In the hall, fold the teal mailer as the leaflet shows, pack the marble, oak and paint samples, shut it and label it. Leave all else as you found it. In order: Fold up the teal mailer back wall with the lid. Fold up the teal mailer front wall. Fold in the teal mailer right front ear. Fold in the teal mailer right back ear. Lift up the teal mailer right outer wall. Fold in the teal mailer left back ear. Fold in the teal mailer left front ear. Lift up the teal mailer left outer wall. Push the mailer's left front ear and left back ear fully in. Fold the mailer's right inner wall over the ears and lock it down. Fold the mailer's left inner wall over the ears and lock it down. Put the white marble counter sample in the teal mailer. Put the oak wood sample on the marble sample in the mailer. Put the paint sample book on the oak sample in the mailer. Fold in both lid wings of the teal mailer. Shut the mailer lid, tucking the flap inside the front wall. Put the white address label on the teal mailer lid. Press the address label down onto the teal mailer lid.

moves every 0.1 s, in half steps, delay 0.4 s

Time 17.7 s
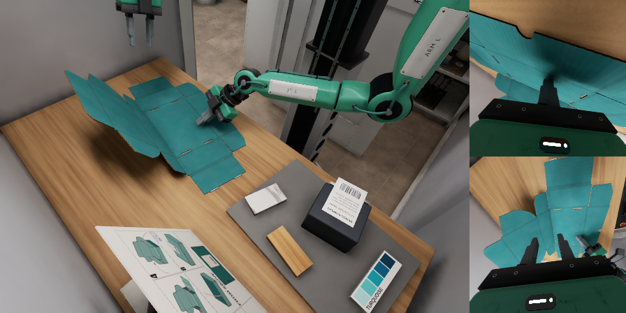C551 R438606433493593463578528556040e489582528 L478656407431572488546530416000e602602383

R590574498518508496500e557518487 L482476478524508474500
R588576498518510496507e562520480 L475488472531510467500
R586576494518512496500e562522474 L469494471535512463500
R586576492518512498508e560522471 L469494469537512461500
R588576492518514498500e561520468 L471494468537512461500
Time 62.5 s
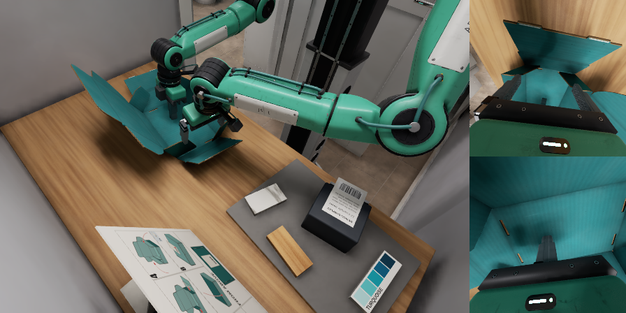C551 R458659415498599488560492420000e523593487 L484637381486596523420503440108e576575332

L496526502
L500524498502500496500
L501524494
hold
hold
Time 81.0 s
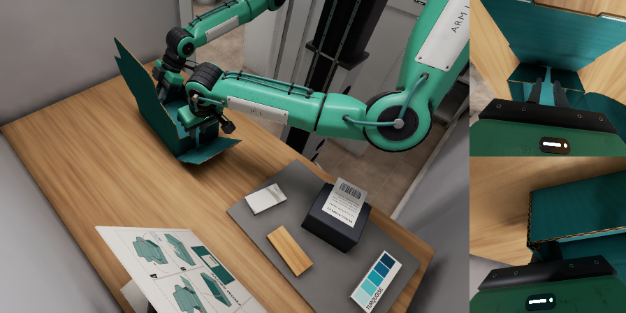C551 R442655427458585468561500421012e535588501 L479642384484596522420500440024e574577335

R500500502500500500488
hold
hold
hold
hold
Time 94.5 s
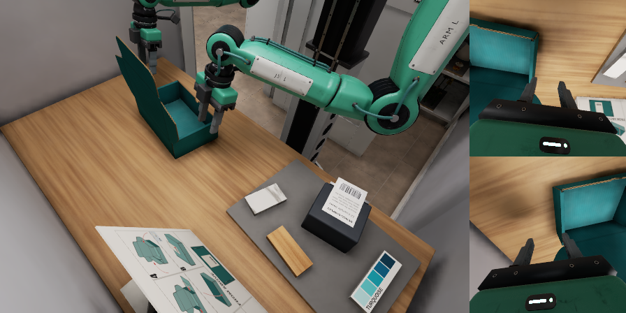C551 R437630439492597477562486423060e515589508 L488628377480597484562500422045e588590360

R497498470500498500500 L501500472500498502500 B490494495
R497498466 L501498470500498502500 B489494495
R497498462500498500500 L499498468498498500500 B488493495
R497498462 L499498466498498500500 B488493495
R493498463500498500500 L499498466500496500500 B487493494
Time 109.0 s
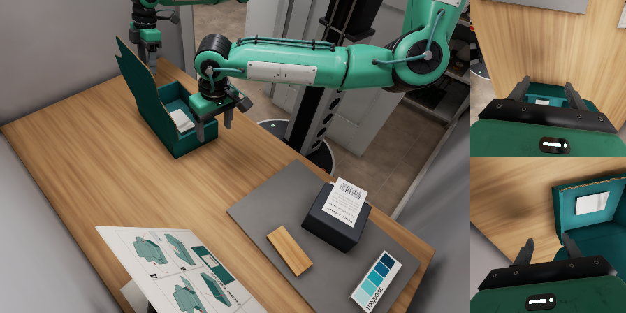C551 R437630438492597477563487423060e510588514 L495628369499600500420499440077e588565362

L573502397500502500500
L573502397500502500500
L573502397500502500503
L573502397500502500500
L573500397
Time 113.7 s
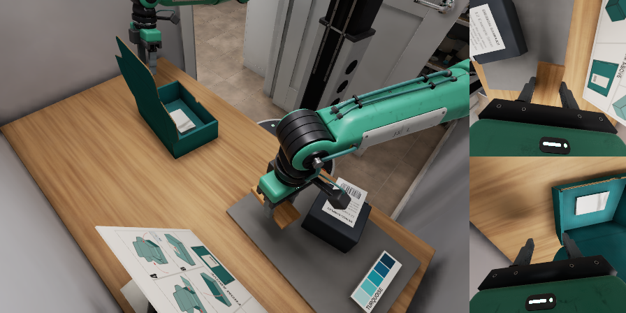C551 R437630438492597477563487423060e510588514 L526627323500600500418500443049e614552348

L433498602500498500500
L435498602500498500500
L433498602500498502500
L433498602500498502500
L433498602500498500500
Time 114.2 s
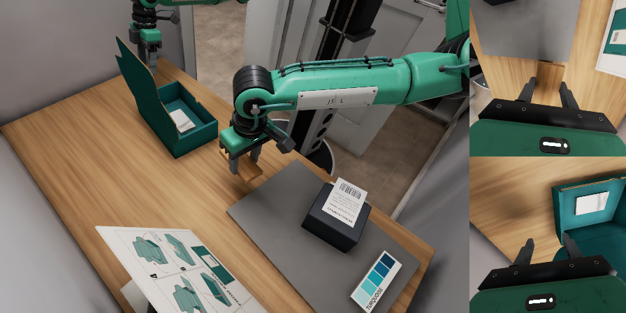C551 R437630438492597477563487423060e510588514 L509627347500600500419500442049e602559353

L433500602500498500500
L433500600500498500500
L433504598500498500500
L430508597
L432518592500498502500
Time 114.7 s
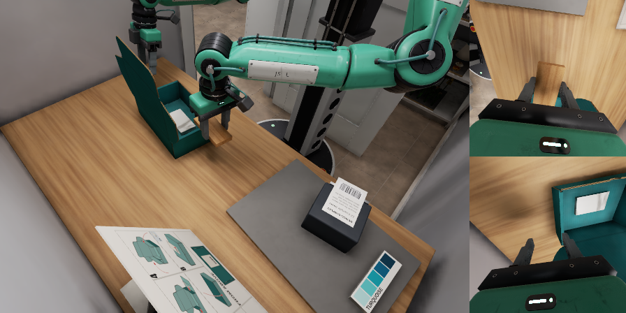C551 R437630438492597477563487423060e510588514 L491627374500600500420500440049e585565364

L441534576
L455550552
L474568526
L489578509
L498574498
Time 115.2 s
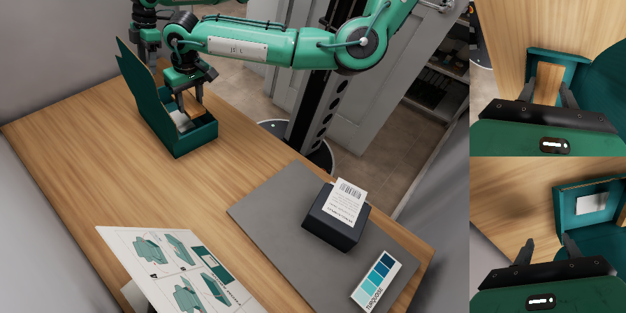C551 R437630438492597477563487423060e510588514 L473630400500600500421500439049e564568380

L502558498
L504540498
L504524500
hold
L504502500
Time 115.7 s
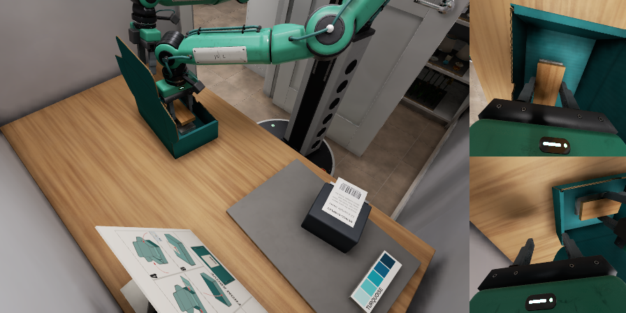C551 R437630438492597477563487423060e510588514 L465649407500600500421500439049e554569395

hold
hold
L502498500500500500517
hold
hold
hold
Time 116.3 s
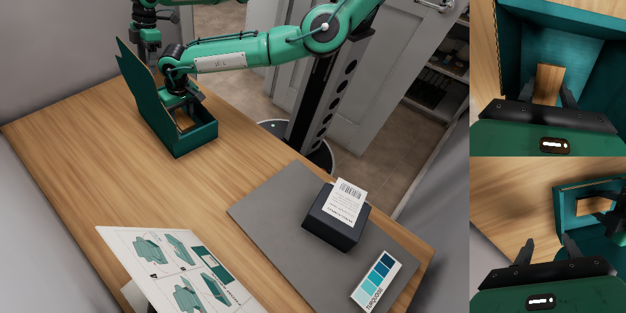C551 R437630438492597477563487423060e510588514 L465654407500600500421500439049e554569396

L502478502
L502442504e504490474
L506416499
L515406491
L532416471
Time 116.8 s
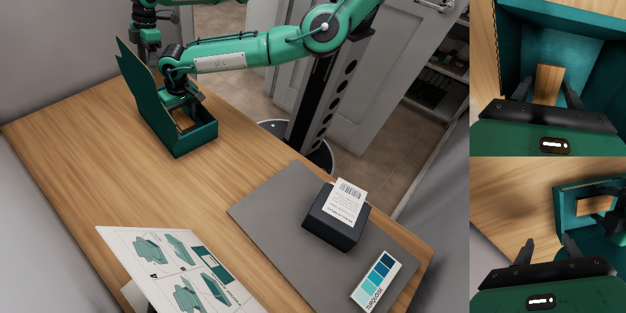C551 R437630438493597477563487423060e510588514 L465654407500600500421500439066e554569395

L549432447
L566454426500496498500
L577470415500488498500
L584484412500478498500
L588494412500470500500
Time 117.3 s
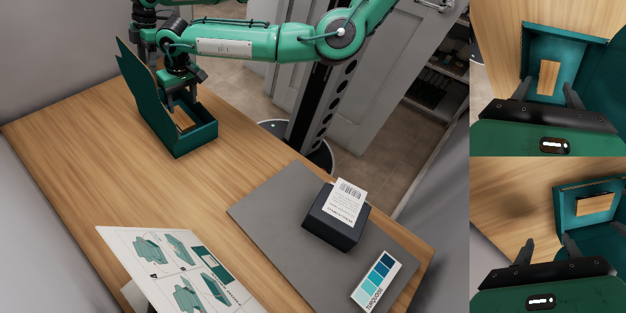C551 R437630438493597477563487423060e510588514 L469633403499600500421499439066e563568382

L591498414500464500503
L591500415500462500500
L591502415500462498500
L591502415500462498500
L591502415500462500500
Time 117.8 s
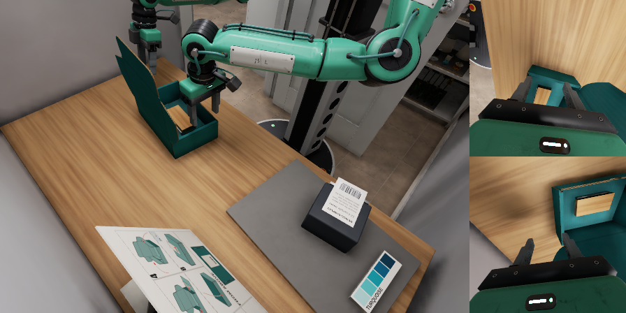C551 R437630438493597477563487423060e510588514 L490628381499600500433499426066e586568367

L589502416500462500500
L589502418500460500503
L589500418500460500500
L589500416500462500503
L589500416500462498500
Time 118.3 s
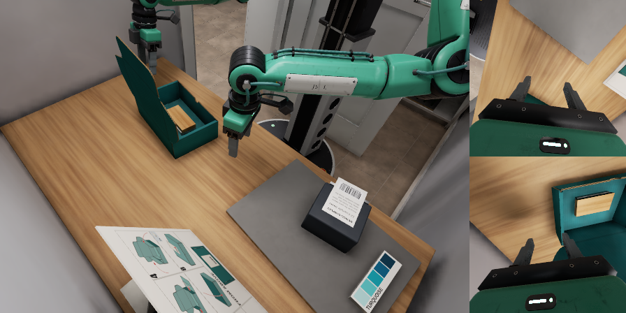C551 R437630438493597477563487423060e510588514 L512628360500600500460500408069e606567361

L589500418500462498500
L589500418498462500500
L589502418498462500503
L589502418500462500500
L589500418500462500500e541468488
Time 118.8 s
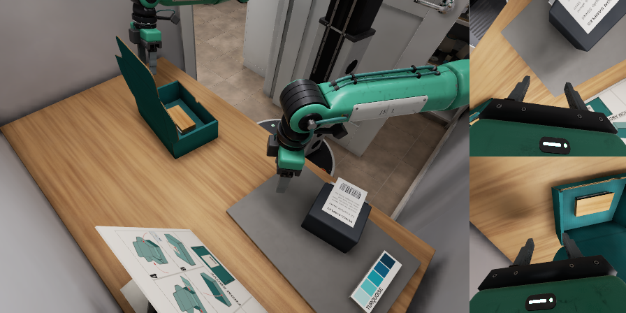C551 R438630438492597477563487423060e510588514 L538629335500600501499501400073e630559355

L589498418498462498500
L589498416498462498500
L589500418500462500500
L587500418500462500503
L591500417498460500500
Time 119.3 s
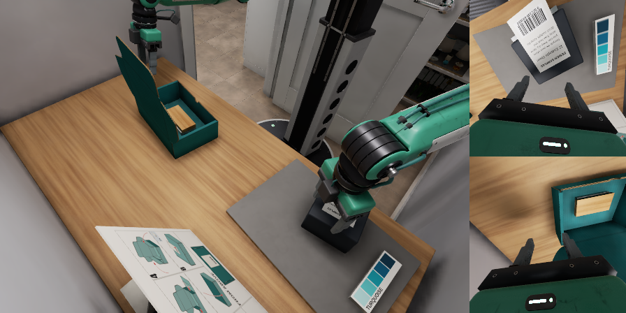C551 R438630438492597477563487423060e510588514 L559630315499600501530501405076e642552354

L569498438498470500500
L534498471498486500500
hold
hold
L500496504500500498500
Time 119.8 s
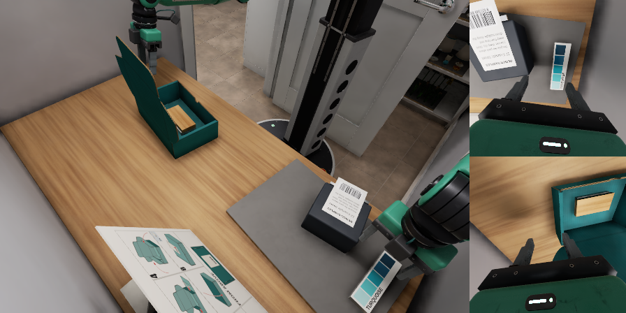C551 R438630438492597477563487423060e510588514 L585631290499600500564501423079e649546352

hold
hold
hold
hold
hold
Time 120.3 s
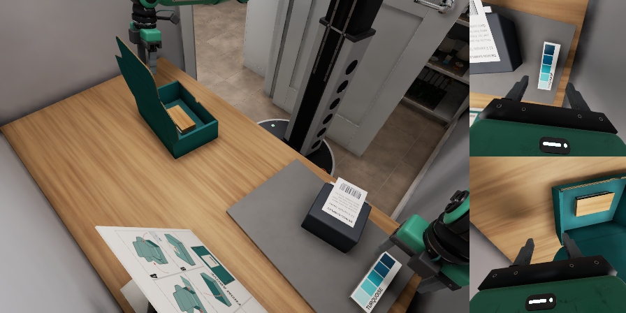C551 R437630438492597477563487423060e510588514 L587631288500600500567500426079e649546352

hold
hold
hold
L500496504
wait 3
L500542502
L500584502
L498596504
L498578504
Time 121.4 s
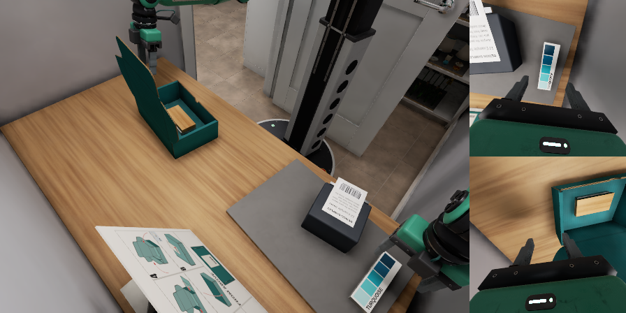C551 R438630438492597477563487423060e510588514 L587631288500600500567500426079e649546352

L500558504
L500540504
L500520502
hold
hold
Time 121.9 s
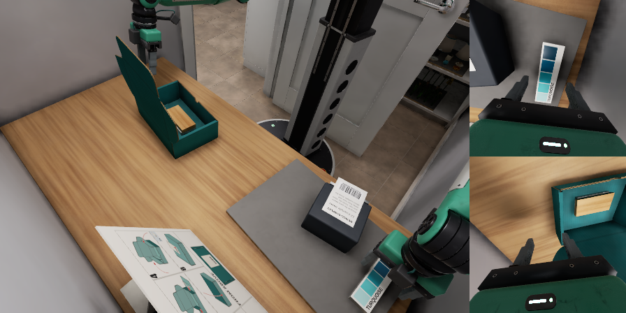C551 R437630438492597477563487423060e510588514 L587649288500600501567500426079e640555355

L500496504500500500460
L502496504500500500460
L502496504498500500460
L500498502498500500460
L500498502500500500490
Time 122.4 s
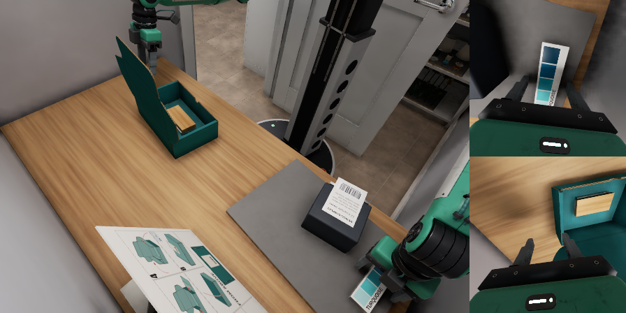C551 R438630438492597477563487423060e510588514 L587655288500600500567500426079e636558356

L500498502500500500490
L500498502500500502490
hold
hold
L500498504498500500500
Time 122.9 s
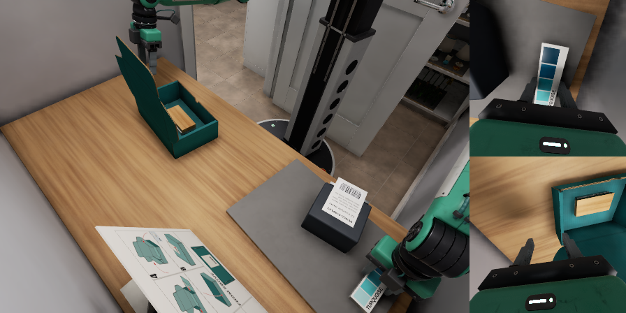C551 R438630438492597477563487423060e510588514 L587655288500600500567500426044e636558356

hold
hold
L500462502
L500424502
L500396502
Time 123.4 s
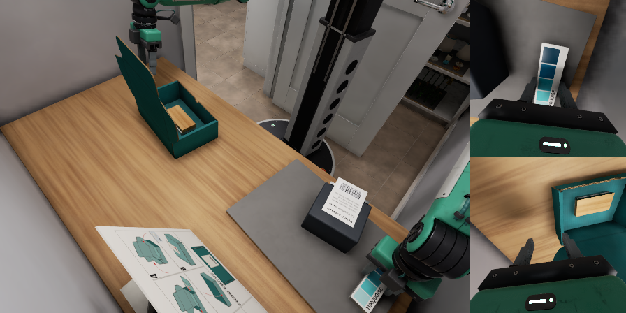C551 R437630438492597477563487423060e510588514 L587655288500600500567500425044e636557356

L495392509500504500500
L480404522502510500500
L461428540502516500500
L439458562502526500500
L425482577500534500500e486506497
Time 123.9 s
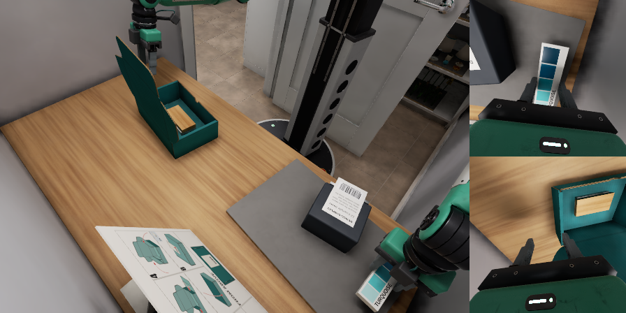C551 R438630438492597477563487423060e510588514 L587642288500600499567500426044e644552354

L415494586500536500500e474516498
L414496588500538500500
L414498588502538500500
L413498586502538502500
L414500588500538502500
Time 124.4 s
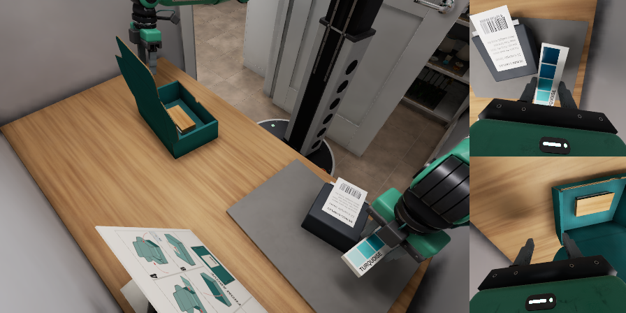C551 R437630438492597477563487423060e509588514 L575627300500600500552500414044e648546352

L414498588500538500500
L414496588500538500500
L414498588500538500500
L415498586500538502500
L413498586502538502500
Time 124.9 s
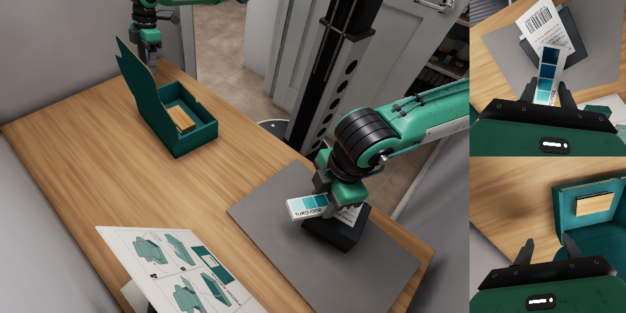C551 R437630438492597477563487423060e510588514 L552627322500600500519500402044e638554353

L413498586500538500500
L414498588500538500500
L414498588500538500500
L413498586500538500500
L413498586500538502500
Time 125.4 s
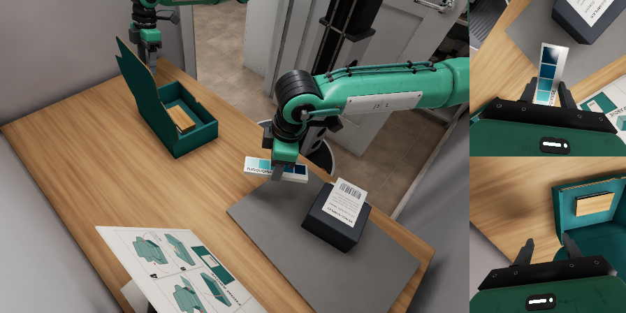C551 R438630438492597477563487423060e510588514 L526627347500600500480500402044e617563357

L414496588500538502500
L415498586500536500500
L415498586500536500500
L416500588500536502500
L418500588500532502500
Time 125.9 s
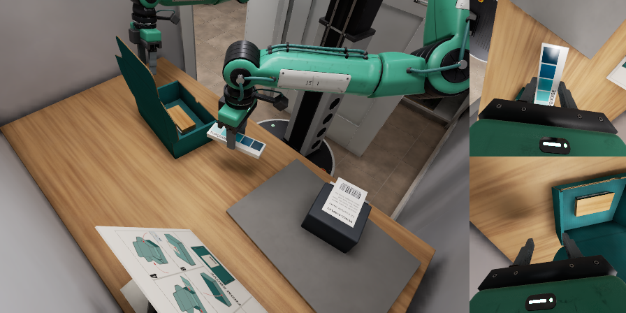C551 R437630438492597477563487423060e510588514 L502627370500600500447500415044e594568364

L420506588500522502500
L422512587500514500500
L431526581
L444538567
L466556543500500502500
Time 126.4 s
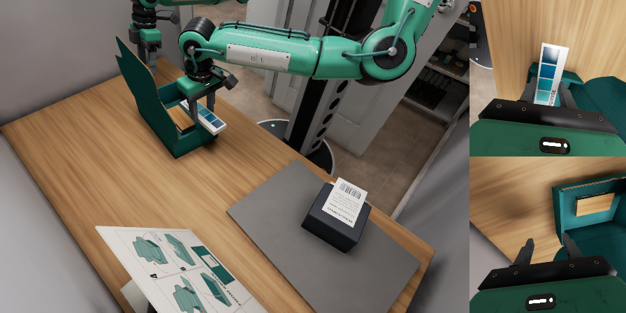C551 R437630438492597477563487423060e510588514 L482628390500600500425500434044e574568373

L482568520
L494568505
L500558500
L504540498
L504524498
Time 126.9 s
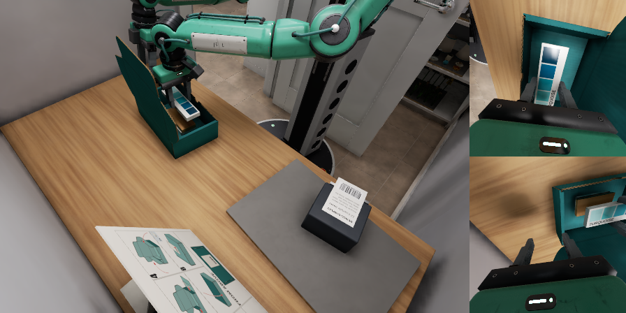C551 R437630439493597477563487423060e510588514 L464639409501600500421501439044e554567392

L502510500
hold
hold
L500500500500500500500
hold
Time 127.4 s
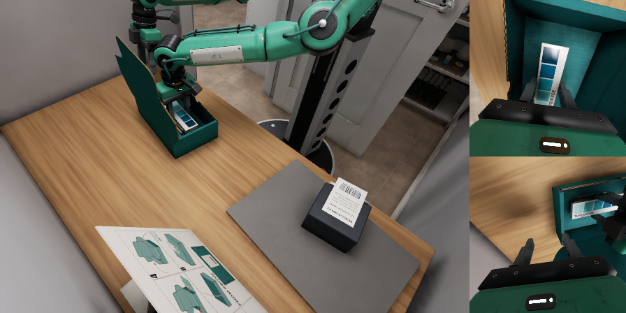C551 R437630438492597477563487423060e510588514 L463649409500600500421500439044e552568396

hold
hold
L502496500
hold
hold
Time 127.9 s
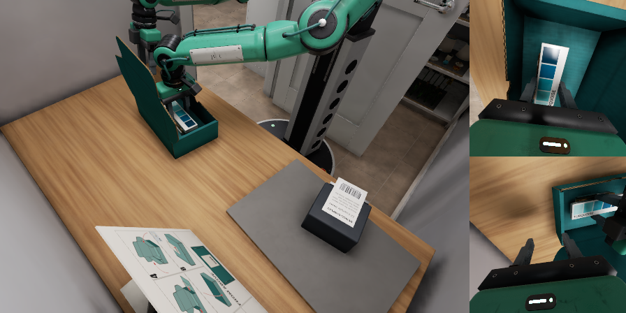C551 R437630438493597477563487423060e510588514 L463649409500600500421500439044e552568396

L504498502
L504498502500500500517
R500488498500486502500
R495472494498466504500
R491462493499452506500 L504482500
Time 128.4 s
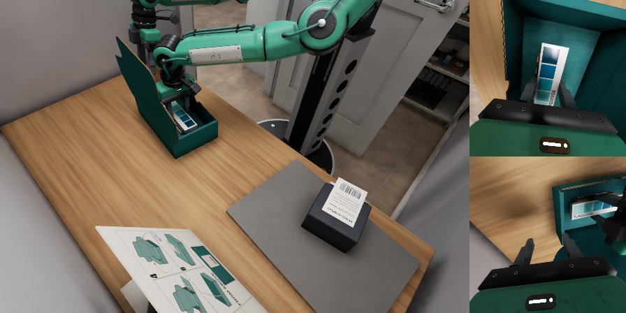C551 R437630438493597477563487423060e510588514 L463649409500600500421500439044e552568396

R491460493499448506500 L506458499
R493460493499448506500 L510434497
R495460490499448506500 L515416491
R495460490498450504500 L522410478
R493460491498450504500 L529412463
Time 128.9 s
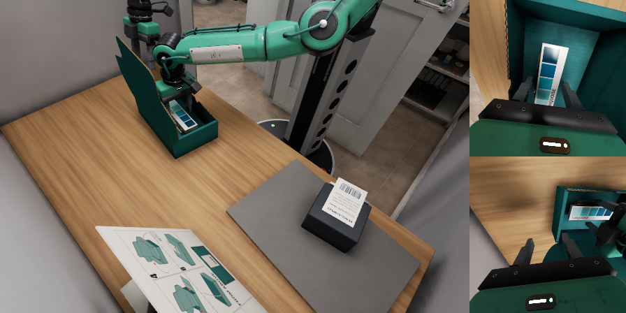C551 R436625437496597475581488442060e505587516 L463647409500600500421500439061e552568396

R493460491499448506500 L532416451502500500500
R493462491499448506500 L533420441504500502500
R493460491499448506500 L530424429507500505500
R493460493499448506500 L523430422511500509500
R493460493499448506500 L517434416515500511500
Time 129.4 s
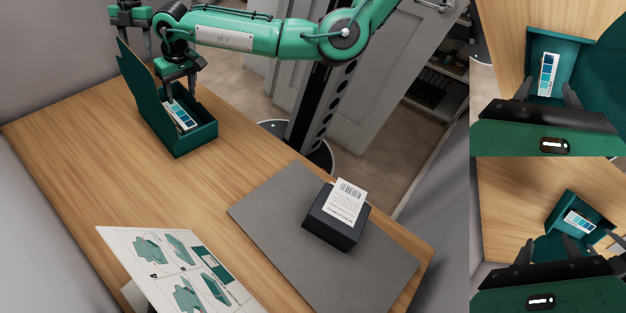C551 R434615435503596473599492486060e493582518 L468625404499600500421499439061e559567384

R493460493499450506500 L512436415517500513500
R491464489498452504500 L507444417517500514500
R487470485500456504500 L501454424515500513500
R478488478500466504500 L486478435511498509500
R467510469498478502493 L469502449507498505491
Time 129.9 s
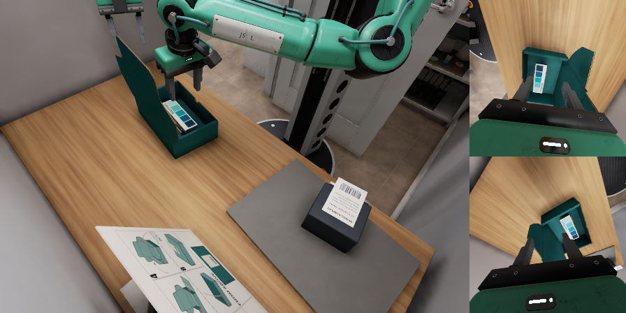C551 R431604432511596476593499538060e479573518 L474605382491599511421499439061e572561366

R473528470498490500500 L467524473504500504500
R490538481500498502485 L479536494500500502485
R507542489500500502500 L493542509
R511540493498500500460e515510485 L497542512498500500460
R510530495498500500460 L499532508500500500460
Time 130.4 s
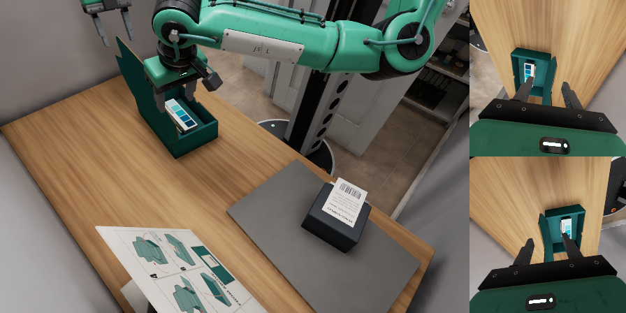C551 R424603425515596479579501561053e472565511 L469602366483596520421499439052e572557362

R504516498500500500476 L500514504500500500475
hold
hold
hold
R508502503500520502500 L505500506500480500500
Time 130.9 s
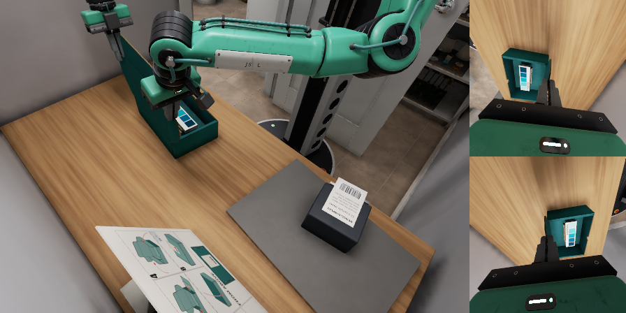C551 R425612423515596478579502562002e475567509 L467610367483597520421499439002e570560365

R513502507500540500500 L509500511500462500500
R517502507500548500500 L511500515500454502500
R517502507500548500500 L509500515500452502500
R516502505500548500500 L507502515500452500500
R516502503500548500500 L505502516502452500500
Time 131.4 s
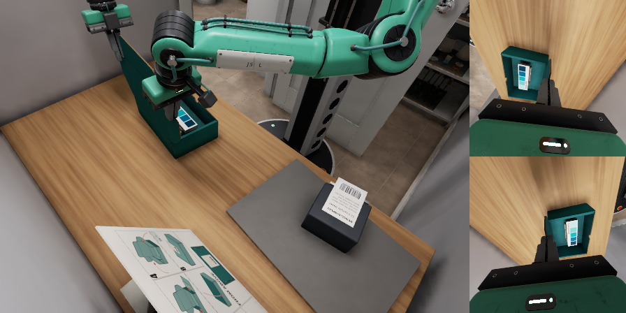C551 R426612424512596477586501550002e477570510 L468610368480597517430499429002e573562366

R516502501498548500500 L505502516502452500500
R518502500498548500500 L506502518500452500500
R518502500498548500500 L504502518500452502500
R518502500496548500500 L504502520500454504500
R520502498494548503500 L504502520498454504500
